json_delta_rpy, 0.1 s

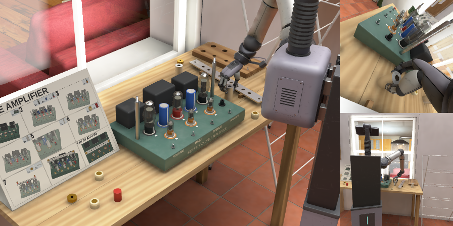R 338 -367 54, 0 0 -100, 64 77 0, 26, tips 13 18 104, 20 57 105, 6 57 105, -8 34 50. Base. Camera -132 1366 1080, 32 -78 -54, -92 -39 2

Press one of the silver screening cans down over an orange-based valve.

{"arm": {"position": {"x": -5.3, "y": 13.0, "z": 16.3}, "rotation": {"roll": -0.1, "pitch": -0.3, "yaw": 1.0}, "grip": 0.14}}
